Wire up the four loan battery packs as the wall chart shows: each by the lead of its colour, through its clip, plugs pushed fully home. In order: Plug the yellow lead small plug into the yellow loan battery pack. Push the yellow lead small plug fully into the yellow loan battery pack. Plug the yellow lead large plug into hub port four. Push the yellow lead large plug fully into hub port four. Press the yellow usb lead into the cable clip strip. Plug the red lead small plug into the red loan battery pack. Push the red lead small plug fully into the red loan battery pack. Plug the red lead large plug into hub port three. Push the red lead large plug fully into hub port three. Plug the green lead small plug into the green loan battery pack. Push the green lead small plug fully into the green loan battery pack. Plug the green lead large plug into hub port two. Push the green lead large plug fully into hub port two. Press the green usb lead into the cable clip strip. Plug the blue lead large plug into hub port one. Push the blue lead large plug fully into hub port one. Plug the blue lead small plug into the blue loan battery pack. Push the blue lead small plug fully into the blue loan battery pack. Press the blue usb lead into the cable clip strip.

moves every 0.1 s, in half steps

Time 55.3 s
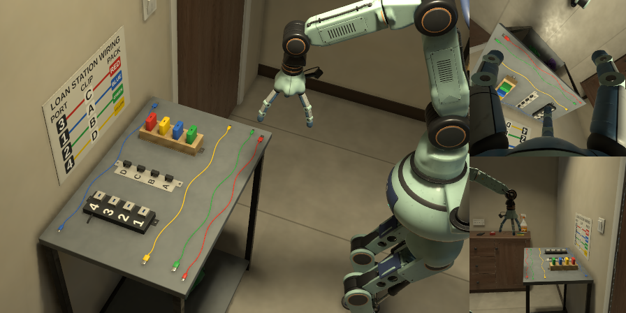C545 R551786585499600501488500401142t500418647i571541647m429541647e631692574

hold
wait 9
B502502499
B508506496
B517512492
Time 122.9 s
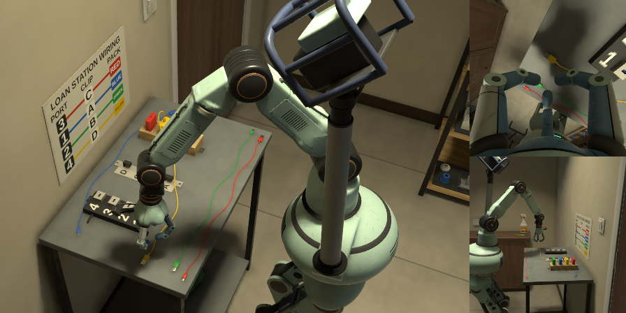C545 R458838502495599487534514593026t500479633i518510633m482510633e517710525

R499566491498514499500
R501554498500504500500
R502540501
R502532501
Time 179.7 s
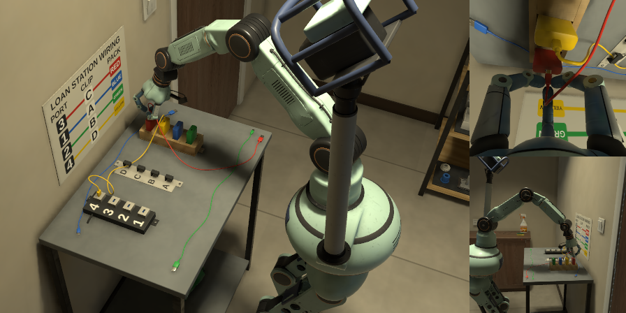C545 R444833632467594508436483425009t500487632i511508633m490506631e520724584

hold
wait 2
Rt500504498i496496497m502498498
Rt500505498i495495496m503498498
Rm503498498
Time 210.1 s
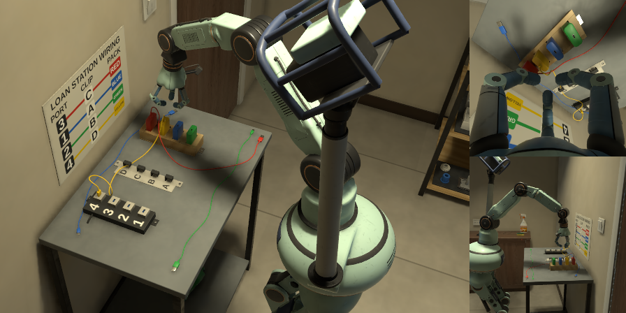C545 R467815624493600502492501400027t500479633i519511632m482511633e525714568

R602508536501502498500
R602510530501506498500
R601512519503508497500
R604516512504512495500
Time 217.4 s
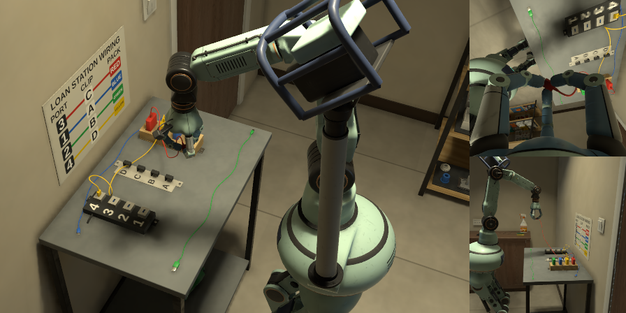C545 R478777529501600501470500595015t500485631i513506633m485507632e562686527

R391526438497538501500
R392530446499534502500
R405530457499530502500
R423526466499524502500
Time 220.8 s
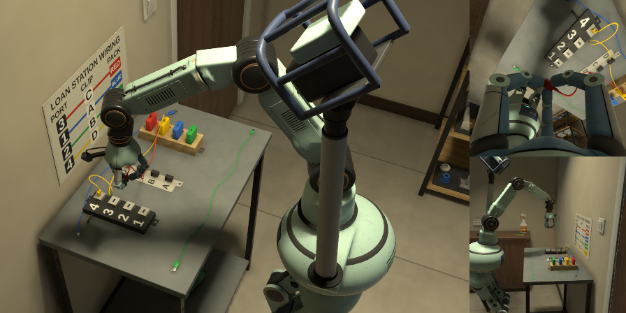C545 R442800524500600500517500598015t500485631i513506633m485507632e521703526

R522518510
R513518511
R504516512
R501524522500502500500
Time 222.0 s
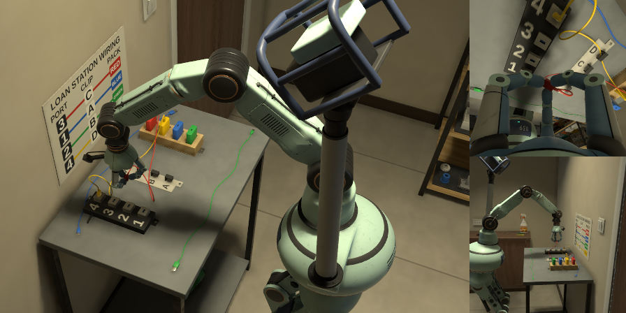C545 R436829552505599511535488593015t500485631i513506633m485507632e504720535

R493560525504504499500
R498546512
R502534505
R503528503
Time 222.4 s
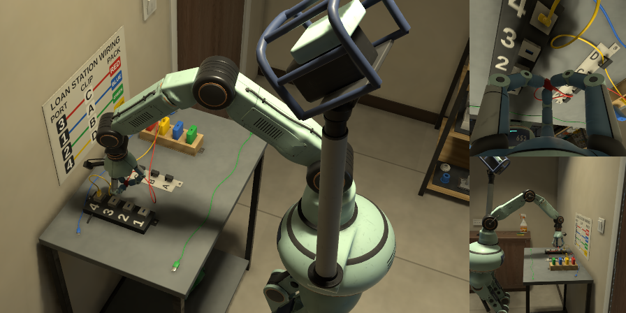C545 R435840556506599513537486592015t500485631i513506633m485507632e499727537

R501522503
R501514503
R501508503
hold
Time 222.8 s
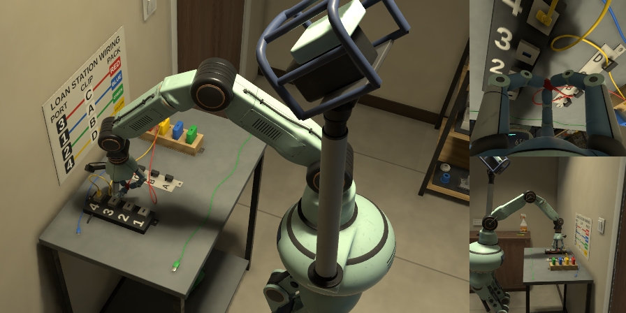C545 R435844557506599513537486592015t500485631i513506633m485507632e498728538

hold
hold
hold
R485502499
R473506499t500499500
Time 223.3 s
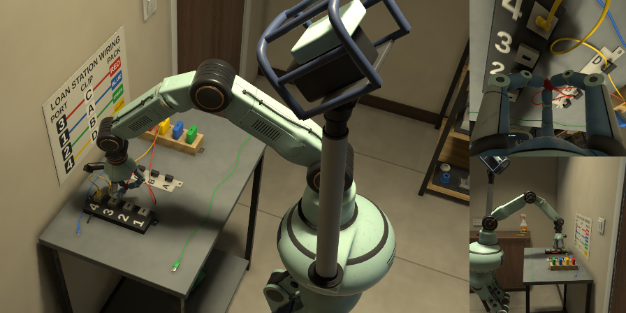C545 R434844557505599513537486592015t500485631i513506633m485507632e497729538

R471514498
R477520498
R488518498
R496514499i497500498m503499498
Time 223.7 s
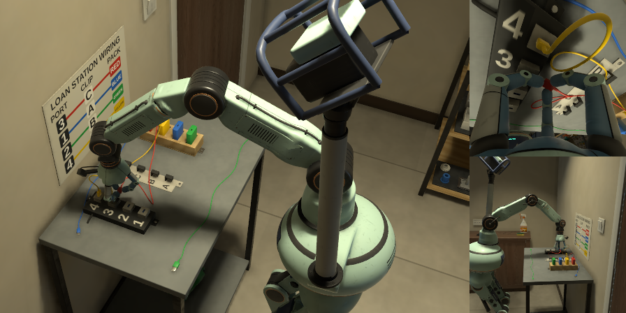C545 R429848556506599513537486592015t500484631i513506633m485507632e494735537

R500506500
hold
hold
R500502500
R500504500m503500499
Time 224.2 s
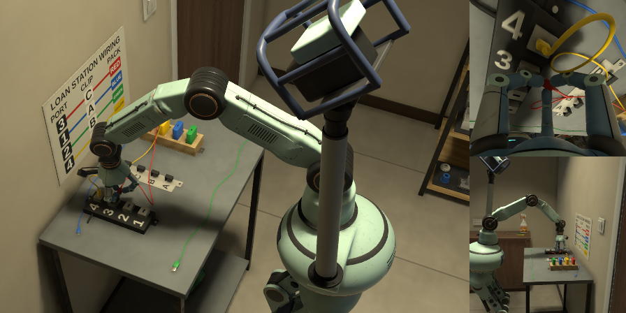C545 R429848556506599513537486592015t500484631i513506632m485507632e494735537

hold
hold
R499500496
R500500494
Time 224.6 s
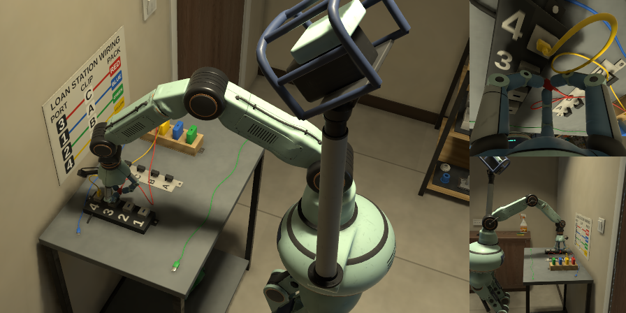C545 R429848556506599513537486592015t500485631i513506632m485507632e494735537

R500498494502500501500
R498494493t500500501
R498492493
R498496495i496498498m504499498
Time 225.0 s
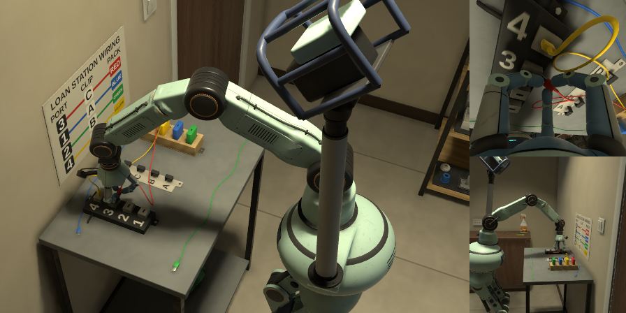C545 R429847555505599513537486592016t500484632i513507632m485507632e494734536

hold
hold
hold
R498496495503500499500
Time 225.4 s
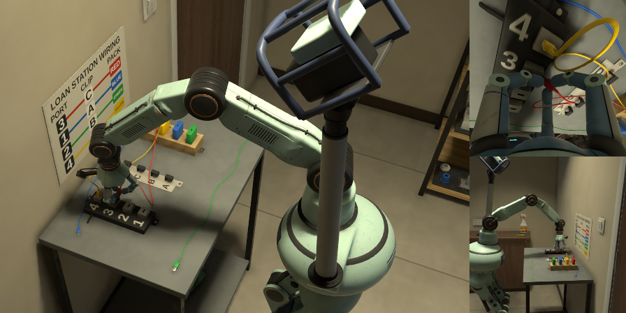C545 R429847554505599513537486592015t500484632i513507633m485507632e494734536

R496492488505500498500
R493492485505500498500
R493494485
R497498486503500499500
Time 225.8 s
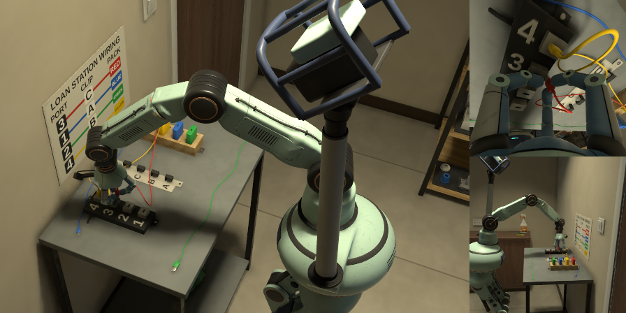C545 R428846552507598516537482591016t500484632i514507633m485507632e493735534

R496498488
R498492495
R500484500500496500500
R501482498500470500500
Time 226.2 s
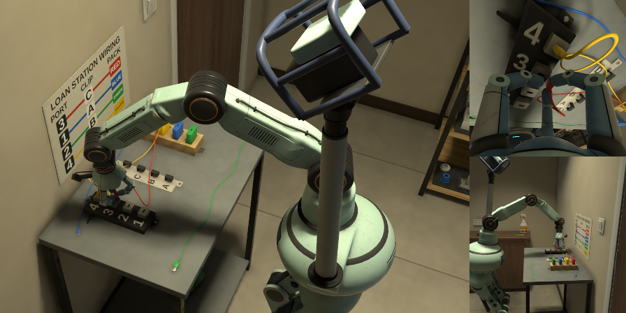C545 R427844550507598517536481592015t500484632i514506633m485507632e494734533

R502486494500438500500
R503492492500416500500
R501494492500406500500
R500496494500400500500
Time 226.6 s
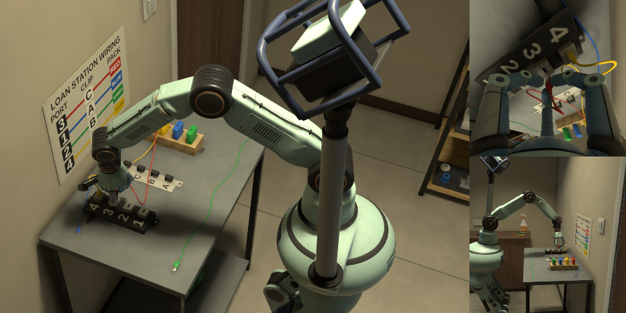C545 R427842549496598519480481596015t500484632i513506633m485507632e497728532

R501498496500400500500
R503500499497404501500
R502500501498410499500
R501500503500428500500
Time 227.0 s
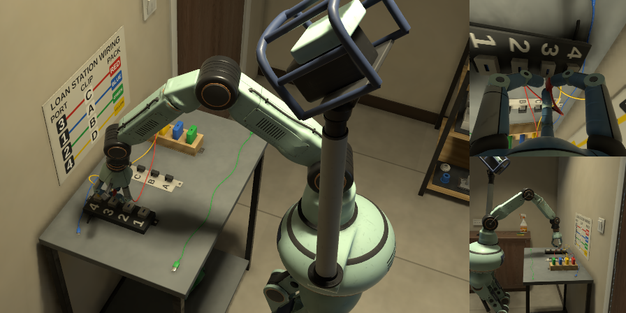C545 R427842548485598512422481560015t500484632i513506633m485507632e501723534

R499500502500446500500
R499500502500472500500
R499500502500488500500
hold
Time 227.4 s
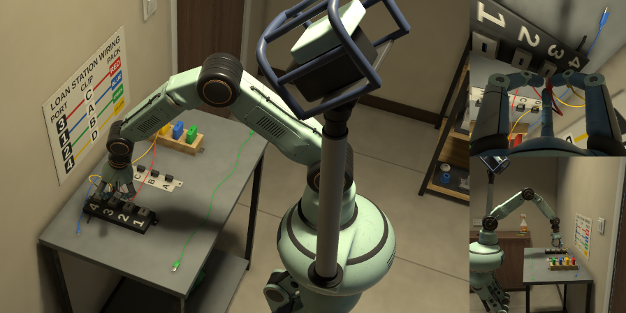C545 R427842548482598508409481537015t500484632i513506633m485507632e502723535

R500500500
hold
hold
R501502498497502497500
R499504496496504494500
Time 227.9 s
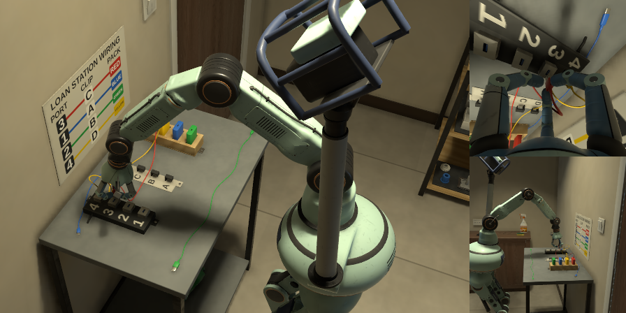C545 R427842548484598506409483538015t500484632i513506633m485507632e501723535

R498506495496504494500
R497506497498504495500
R499506497
hold
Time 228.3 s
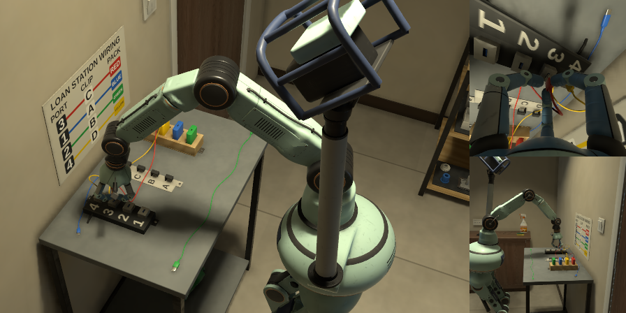C545 R427843547487599505410486540015t500484632i513506633m485507632e500725535

R500504500
hold
R500500500
hold
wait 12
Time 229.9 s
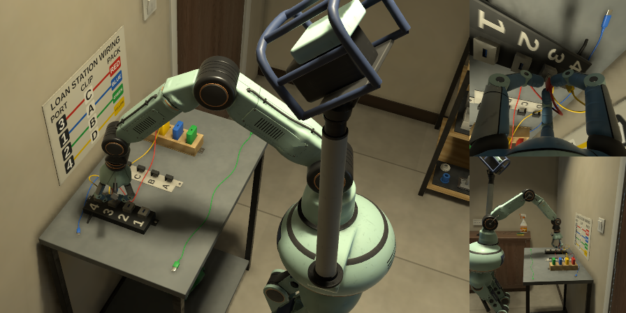C545 R427843547487599505410486540015t500484632i513506633m485507632e500725535

R497500501
hold
hold
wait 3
R503500499
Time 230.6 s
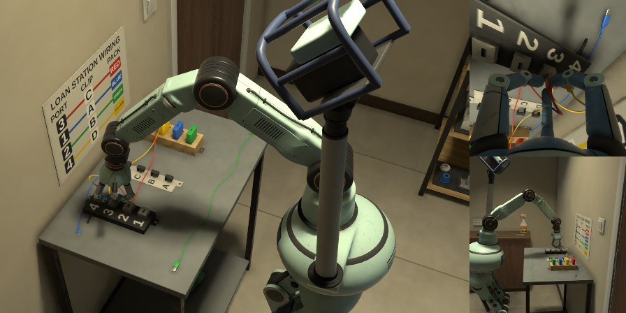C545 R427843548487599505410486540015t500484632i513506633m485507632e500725535

hold
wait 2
R500502500
R500504500
R500504500
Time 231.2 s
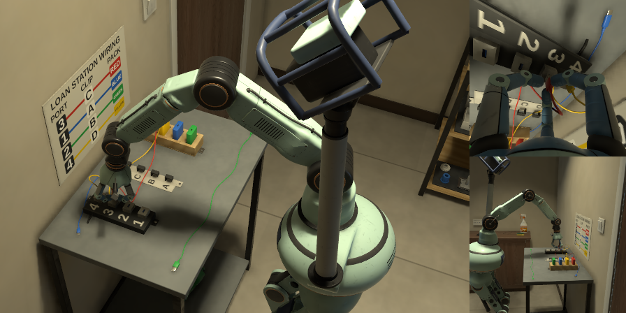C545 R427844547487599505409486540015t500484632i513506633m485507632e500725535

R500504500
R500504500
R500504500
R500504500
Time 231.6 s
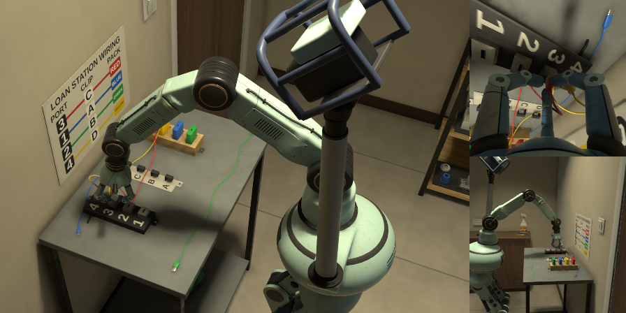C545 R427844547487599505410486540015t500484632i513506632m486507632e499726535

R500504500
R500504500
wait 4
Rm503500499
Rt500498501i499501500m501501500
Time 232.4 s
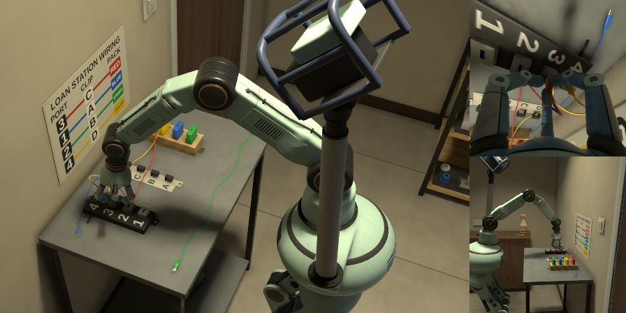C545 R427845547487599505410486540015t500484632i513506632m485507632e499726535

Rt500497501i503503500m499502500
Rt500496501i504504501m498503501
Ri504504500
Ri502502500m498502500
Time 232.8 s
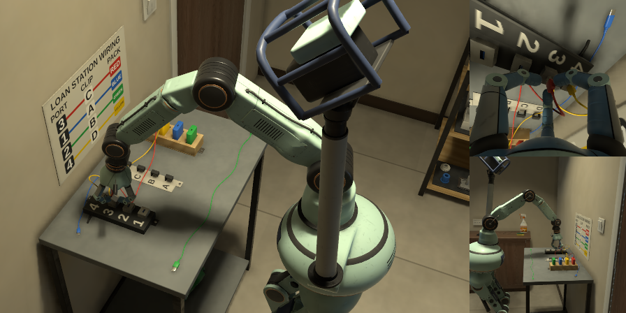C545 R427845547487599505409486540023t500481633i517510633m484509633e499726535

Rm499501500
hold
R499496502498498495500
R497488503495498490500
R494484504493496485500
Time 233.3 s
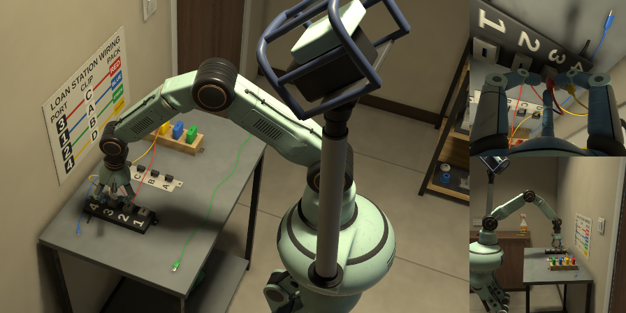C545 R427844548489599504409489540024t500480633i517510632m483510633e499727536

R494484504493496483500
R497488503497498486500
R499494502498498493500
hold
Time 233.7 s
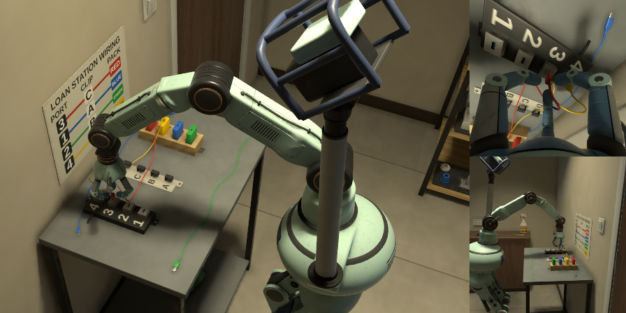C545 R426841548500600500407500537024t500480633i517510632m483510633e497730537

hold
R500500500t500505500i496498500m504497500
hold
Rt500505500i496498500m504497500
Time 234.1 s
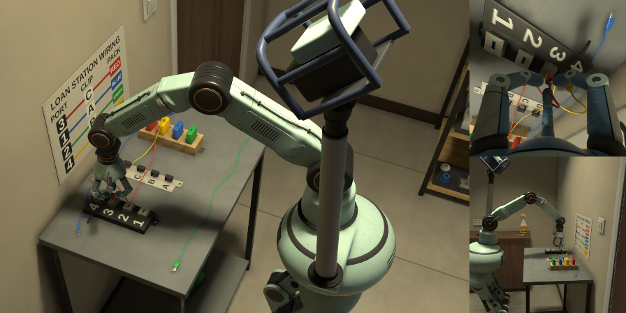C545 R426841548500600500407500537016t500484633i514508633m486508633e497730537

Rt500504500i496497500m504497500
Rt500504500i496497500m504498500
Rt500504500i496497500m504498500
Rt500501499i498499499m502499499
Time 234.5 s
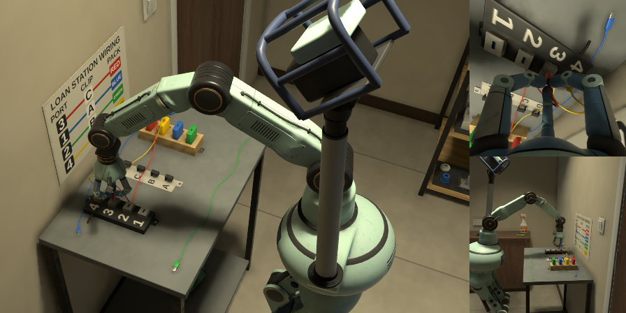C545 R426841548500600500407500537007t500489633i510505633m490505633e497730537

Rt500504497i494497496m506496496
Rt500508495i489494492m511494492
Rt500509494i487493490m513493490
Rt500505497i492496495m508496494
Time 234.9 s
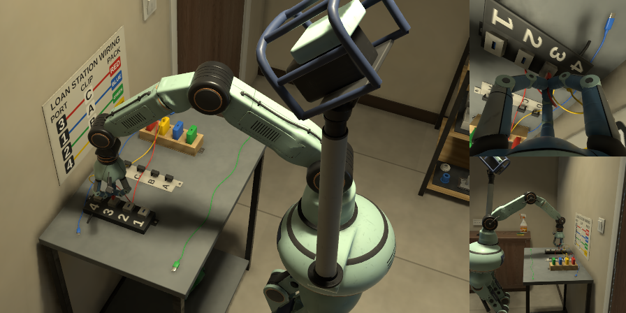C545 R426841548500600500407500537001t500492631i508504631m493503631e497730537

Ri493496495m507496495
Rt500504498i493497496m507497496
R500502500i494497496
Rt500503498m506497496
Rt500503499i495497497m506497497
R500504500
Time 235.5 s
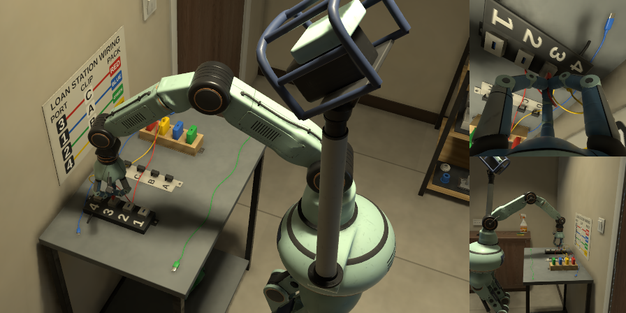C545 R426841548500600500407500537001t500492631i508504631m493504631e497730537

R500506500
R500510500m505498497
R500514500t500502499i496498498m504498497
R500518500m504499498
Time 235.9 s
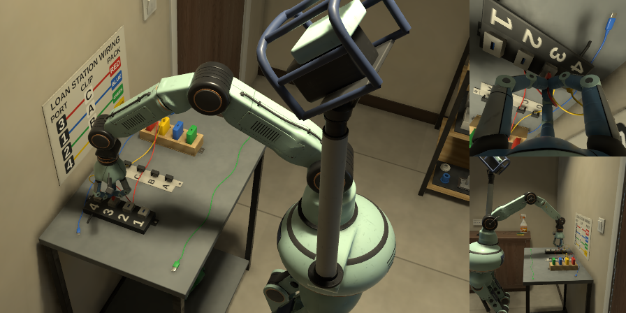C545 R426842548500600500407500537001t500492631i508504631m493504632e496731537

R500520500t500501500i497499499m503499499
R500522500t500502500i496498498m504498498
R502522501t500504498i493497496m507497496
R502524501t500505498i492496495m508496495
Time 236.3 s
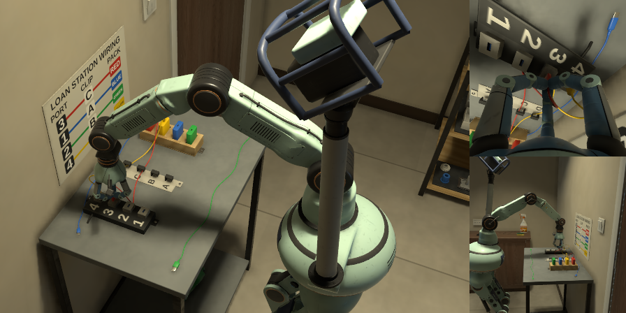C545 R426844548500600500407500537001t500492630i508504631m493504631e496732537

Rt500506497i491495494m509495494
Ri490495494m510495494
Rt500507496i489494493m511494493
hold
R502512501
R502506501
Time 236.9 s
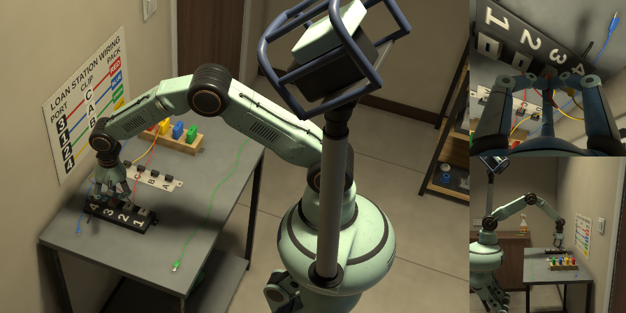C545 R426844548500600500407499537001t500492630i508504630m493504631e495732537

R502504501t500505497i491495494m509495494
Rt500498500i498499498m501500498
Rt500490502i507504501m492505501
Rt500487503i510506502m489507502
